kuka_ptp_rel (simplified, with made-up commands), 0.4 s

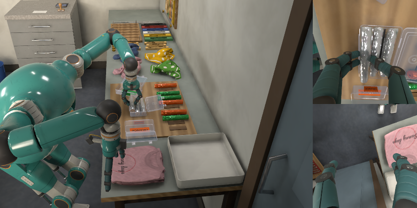R joints 152 98 -103 101 -69 99 122, 475 -380 221, 0 0 -100, 0 100 0, 126, tips 0 -75 146, 12 74 147, -12 74 147. L joints 108 96 -75 134 -83 82 77, 392 275 58, -1 1 -100, 97 25 0, 22, tips 0 20 145, 12 -19 146, -12 -19 146. Torso joints 326. Base. Camera 695 -1035 933, -10 83 -55, 99 14 2

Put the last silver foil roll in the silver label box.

L: PTP_REL {A1 -0.19, A2 0.09, A3 -0.01, A4 0.38, A5 -0.17, A6 -0.16, A7 0.27}
L: GRIP(28.8)
L: SET_thumb({thumb_x 0.0, thumb_y 9.1, thumb_z 0.9})
L: SET_index({index_x 0.0, index_y -9.5, index_z 1.1})
L: SET_middle({middle_x 0.0, middle_y -9.3, middle_z 1.6})
